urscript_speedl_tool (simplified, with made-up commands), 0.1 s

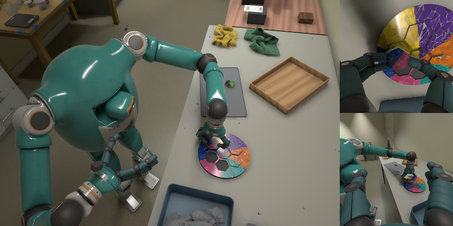R -144 594 344, 59 7 81, 81 -4 -58, 126, tips 0 -75 146, 12 74 147, -12 74 147. L 127 893 532, 0 100 1, 87 0 -49, 42, tips 0 32 130, 12 -27 131, -12 -27 131. Base. Camera 937, -5 78 62, 100 6 0

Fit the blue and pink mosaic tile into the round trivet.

right: speedl(in_tool([0.000, 0.000, 0.000, 0.00, 0.00, 0.00]), a=5)
right: rq_move(0)
right: set_thumb([0.000, 0.000, 0.000])
right: set_index([0.000, 0.000, 0.000])
right: set_middle([0.000, 0.000, 0.000])
left: speedl(in_tool([-0.118, 0.063, 0.020, -0.03, 0.00, 0.65]), a=5)
left: rq_move(200)
left: set_thumb([0.000, 0.000, 0.000])
left: set_index([0.000, 0.000, 0.000])
left: set_middle([0.000, 0.000, 0.000])
set_base([0.000, 0.000, 0.00])
